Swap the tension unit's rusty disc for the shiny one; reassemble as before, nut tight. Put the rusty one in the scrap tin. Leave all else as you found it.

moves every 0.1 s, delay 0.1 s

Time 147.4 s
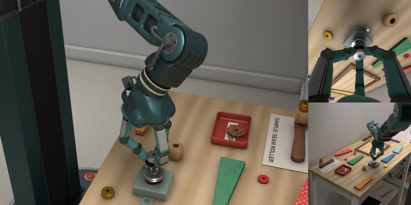C534 R499656434509600498598490483020t500482651i515509651m484509652e479583489

R500498500500561498500
R500498500500562499500
R500498500500562499500
R500498500500562499500
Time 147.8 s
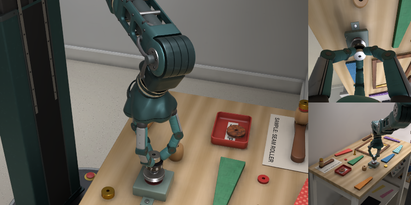C534 R499656434506599491559489420020t500482650i515509651m483510652e479574481

R500498500500562499500
R499498500500562499500
R499498500501562499500
R498499499503561498500
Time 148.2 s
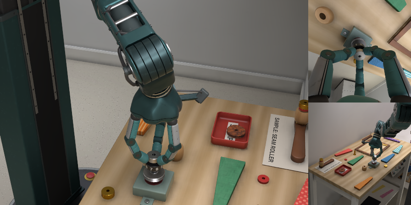C534 R500656433496599490467489406020t500482651i515509652m484509652e473578481

R498499500503561496500
R498499500502562495500
R497499501501562495500
R498499501500562495500t500525486i467483474m534480472
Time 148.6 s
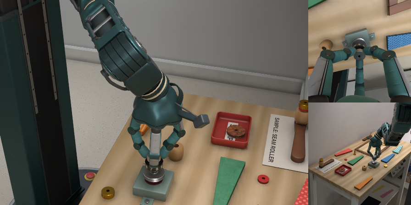C534 R499656433496600499407496464020t500482651i515509651m484509652e466588488

R498499502499562497500i467483474
R498499502498563499500i467483475
R499499502498549499500i467483475
R500499502498526499500i467483475
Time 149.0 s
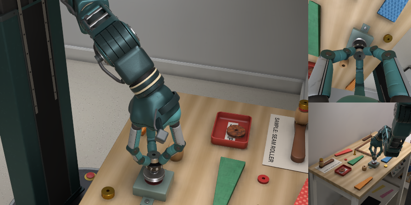C534 R499656433499600501412499547020t500481651i515509651m484509652e462598502

Ri467483475m534480473
Ri467483475
Ri467483475
Rt500514494i482491490m519489489
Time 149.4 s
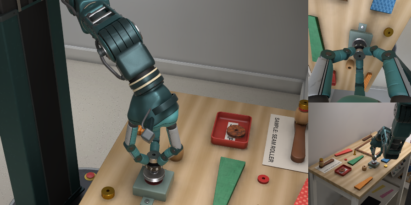C534 R499656433500600501419500558020t500481651i515509651m484509652e462600505

Rt500499500i499500500m501500500
Ri501500500m499500500
Rt500499500i501500500m499501500
Rt500499499i501500499m499501499
Rt500498499i501501499m498501499
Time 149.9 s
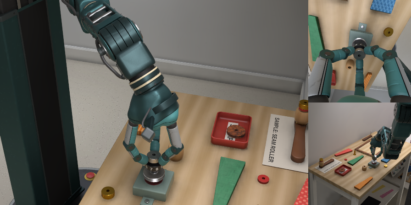C534 R499656433500600501419500558025t500479652i517510652m482510652e462601505

Rt500494500i506503499m495503500
Rt500494501i507504500m495503501
Rt500496501
Ri502501501
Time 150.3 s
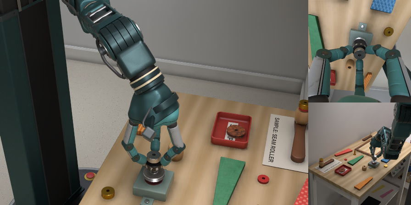C534 R499656434500600500419500558035t500474652i522513651m478513652e462601506

R499500500500487500500m499501500
R499500500500464501500
R500500499500446501500
R501499499500439502500
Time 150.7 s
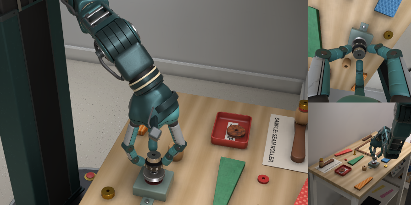C534 R499656434499600500408499539039t500472652i524514652m476514652e462599503

R501499499500439503500
R501499499499439505500
R501499500498438505500
R501499501497438504500
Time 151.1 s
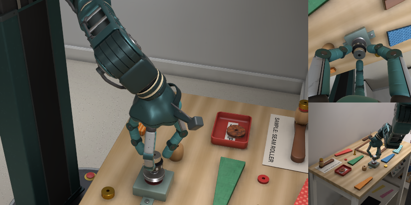C534 R499656433495600497410495456039t500472652i524514652m476514652e465589489

R500499501497439502500
R500499501497439501500
R499499501499439501500
R500499501500438500500
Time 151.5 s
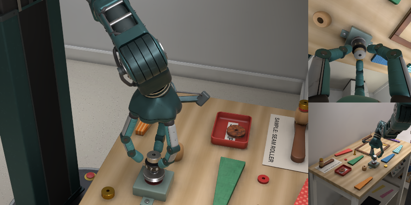C534 R499656433498599489475489404039t500472652i524514652m476514652e472579482

R500499500500438500500
R500500500500439500500
R500500500500439500500
R500500500500438501500
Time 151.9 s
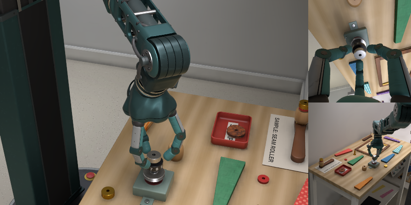C534 R499656433507599491558488419039t500472652i524514652m476514652e478574481

R500500500500438502500
R501500500500439504500
R501501500500439505500
R501501500499439506500
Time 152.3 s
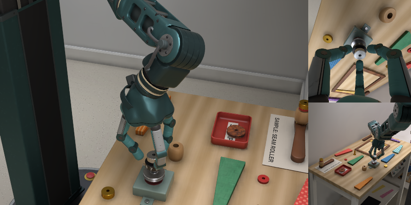C534 R499655433510599498598489481039t500472652i524514652m476514652e479582489

R501501501498439505500
R500500501497438504500
R499500502497438503500
R499500501498439501500
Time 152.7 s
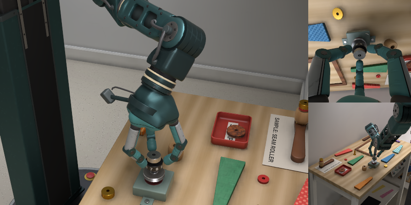C534 R499656433502600502571497571039t500472652i524514652m476514652e475594500

R499500501499440500500
R499500500499442500500
R500500499499452500500
R500500498499473499500
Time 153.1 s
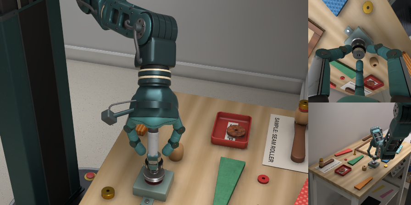C534 R499656434500600501494499600039t500472652i524514652m476514652e467601509

hold
R499501501500499500500
hold
Rt500504500i496498500m503498500
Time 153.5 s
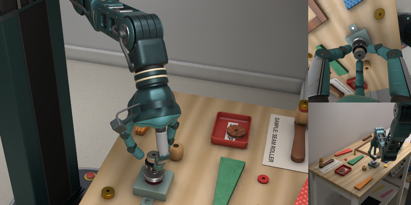C534 R499656433500600500470500595039t500472652i524514652m476514652e465602509

Rm504498500
Rt500504500i496497500m504498500
Rt500504500i496497500m504498500
Rt500504500i496497500m504498500
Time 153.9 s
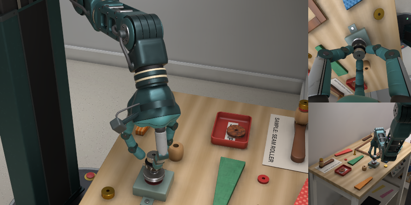C534 R499656433500600500470500595031t500476652i521512652m479512652e465602510

Rt500504500i496497500m504498500
Rt500499500i495497500m504498500
R500500500t500501500i499500500m501500500
Rt500510496i488493494m512493494
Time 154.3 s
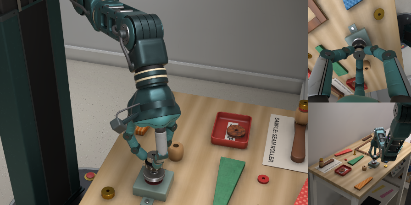C534 R499656433500600500470500595025t500478653i517510653m482510653e465602510

Rt500522489i476486483m525486484
Rt500530482i466480472m535480472
Rm534480473
R500499501500508500500t500527484m533481474
R499499501501528500500
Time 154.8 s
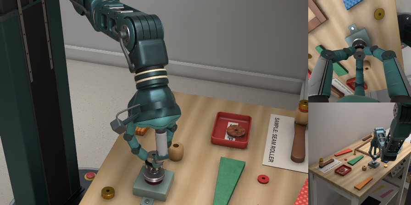C534 R499656433500600500470500595020t500481651i515509652m484509652e465602509

R499499501501546500500
R500499501500557501500
R500499501500561501500
R500499501501562499500
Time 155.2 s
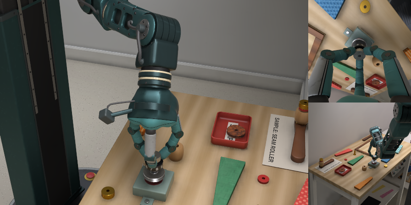C534 R499656433500600501524499597020t500481651i515509652m484509652e470600507

R499499501503562498500
R499499500503562497500
R499498501502562496500
R499498501501561495500
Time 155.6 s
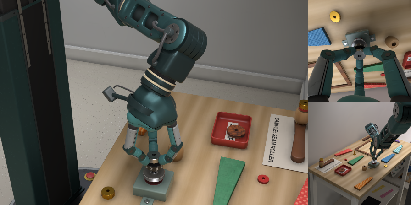C534 R499656433504600502590495544020t500481651i515509652m484509652e478589496

R499498501500561494500
R499498502499562496500
R500498502499562498500
R500498501500561499500
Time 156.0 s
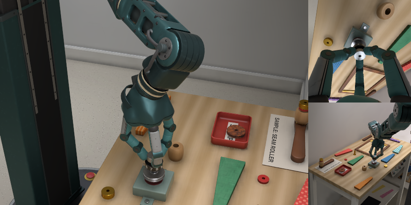C534 R499656433510599495591489460020t500482651i515509652m484509652e479579485

R500498501500561499500
R500498501500562500500
R500498500500562500500
R500498500500562499500
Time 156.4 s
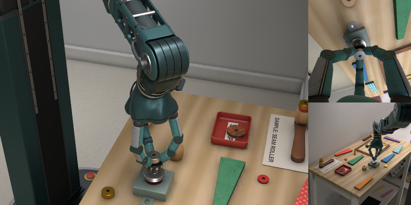C534 R499656434503599489529489405020t500482651i516509652m484509652e477573480

R500498500500562499500
R500498500501562498500t500525486
R500499499502562497500
R499499499502562496500
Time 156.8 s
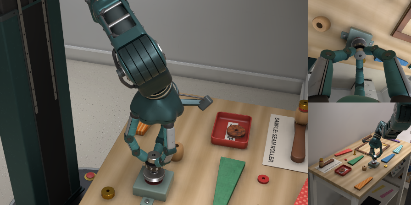C534 R499656433494600493446491416020t500482651i516509652m485509652e470581483

R499499499501562495500i465480471m533482474
R498499500500562495500
R498499500499562496500
R499499501499562498500
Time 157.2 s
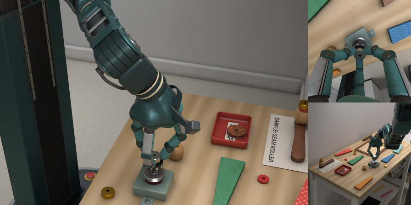C534 R499656433497600501401497487020t500481651i516509652m485509651e463593494

R499499501498557499500i466480472m532483475
R499499500498536500500m532483475
R499499500498514500500m532483475
Rm532483475
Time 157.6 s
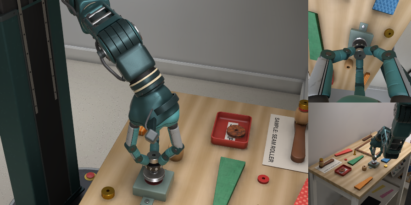C534 R499656433500600502417499556020t500481651i516509652m485509651e462600505

Rm533483475
Rt500519490i474485482m524487484
Rt500506497i492495496m508496496
Rt500499500i501500500m499500500
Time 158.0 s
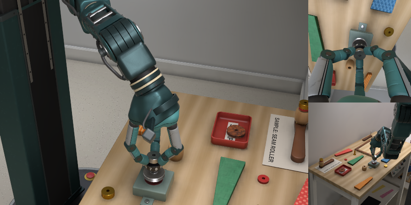C534 R499656433500600501419499558020t500481651i516509652m485509651e462600505

Rt500499500
Rt500499500i501501500m499501500
Rt500499500i501501500m499501500
Rt500494500i506504500m494503500
Rt500493500m493504500
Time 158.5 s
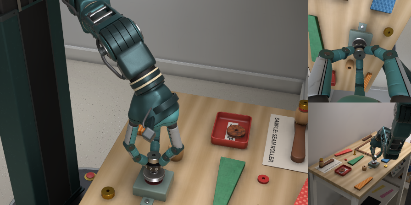C534 R499656433500600500419500558026t500478652i518511653m482510652e462601505

Rm495503500
Rt500499500
R500500501500494500500
R500500501500474500500
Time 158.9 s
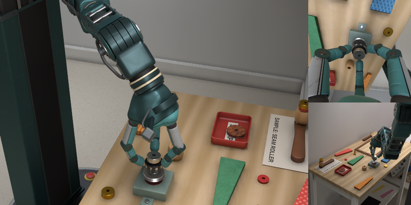C534 R499656433500600500419500558039t500471652i524514653m476514652e462601505

R500500500500452501500
R501499499501441502500
R501499499501439503500
R501499499500438504500
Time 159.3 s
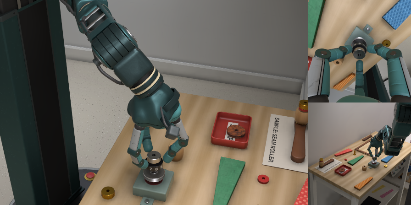C534 R499656434498600500400498507039t500472652i524514653m476514652e462596498

R501499500498438504500
R501499501497438504500
R500499501497439503500
R500499501497439502500
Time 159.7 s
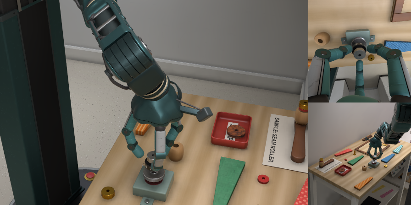C534 R499656433494600494431492428039t500472652i524514653m476514652e468584485

R500499500498439500500
R500500500500438500500
R500499500500438500500
R500499500500439500500
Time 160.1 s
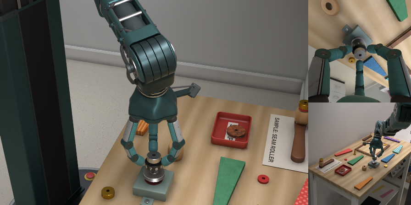C534 R499656433501599488510488401039t500472652i524514653m476514652e475574480

R500500501500439500500
R500500500500438501500
R500500500500438502500
R500500500501438503500
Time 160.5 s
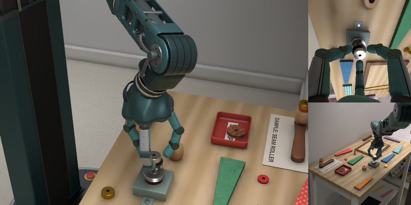C534 R499656433509599493575488435039t500472652i524514653m476514652e479577483

R500501500501439505500
R501501500499439506500
R501501501498439505500
R501500502497439504500
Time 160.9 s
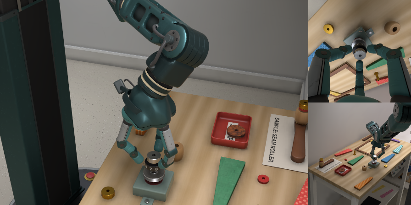C534 R499656433506600502596494526039t500472652i524514653m476514652e479586492

R500500502497439503500
R500500501498438502500
R499501500499439501500
R499500500499441500500
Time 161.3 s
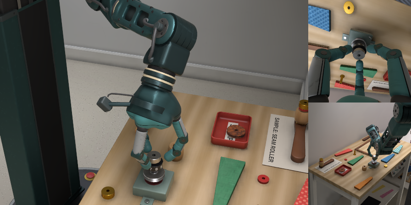C534 R499656434500600501542499591039t500472652i524514653m476514652e472598505

R499500500499445499500
R499500499499464499500
R499500499500485500500
R500500500500497500500
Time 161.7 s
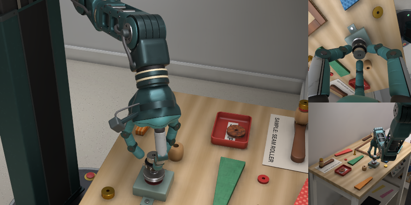C534 R499656433500600500472500596039t500472652i524514653m476514652e465602509

hold
Rt500501501i498499500m501499501
Rt500504501i495497500m504498501
Rm504498500
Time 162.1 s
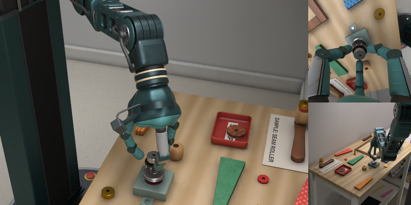C534 R499656433500600500470500595038t500473652i524514653m476514652e465602509

Rt500506500i495497500m505497500
Rt500506500i495497500m505497500
Rt500506500i495497500m505497500
Rt500501500i495497500m505497500
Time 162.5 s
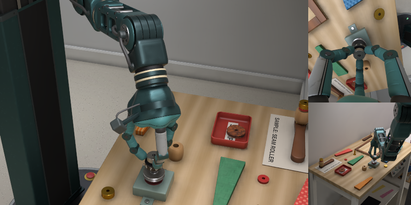C534 R499656433500600500470500595026t500479653i518510653m481511653e465602509

Rt500506497i493496496m507496496
Rt500517491i480488487m521488487
Rt500528484i469482476m532482476
R500500500500502500500t500530481i466480472m535480472
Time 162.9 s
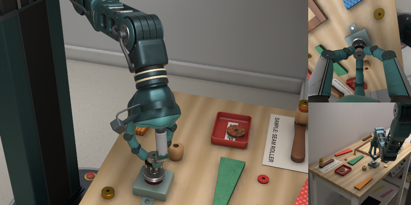C534 R499656433500600500470500595021t500481652i516509652m484510652e465602509

R499499501500520500500t500529482m534480473
R499499501500541500500
R500499501500555500500t500528483i467481473
R500499501500560501500
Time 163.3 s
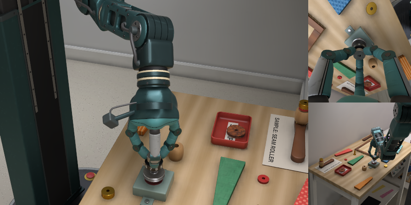C534 R499656433500600500506500600020t500481652i515509652m484509652e467601509

R499499500501561500500
R499499500503562498500
R499499500503562497500
R499499501503562496500
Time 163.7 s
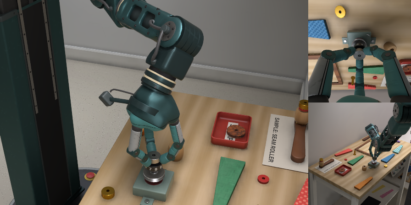C534 R499656433503600502580497560020t500482652i515509652m484509652e475594500

R498498501502561495500
R499498501501561494500
R499498502500562496500
R500498502499562498500
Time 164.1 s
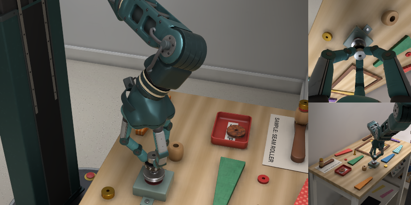C534 R499656433509600499599491489020t500482651i516509652m484509652e479582488

R500498502499561499500
R501498501500561499500
R501498501500561499500
R501498500500562499500t500526485
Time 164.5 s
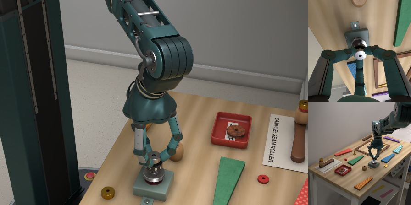C534 R499656433505599490547489412020t500483651i516509652m484509652e478573480

R501498500500562500500
R501498499500562500500
R501498499501562499500
R500498499503562497500
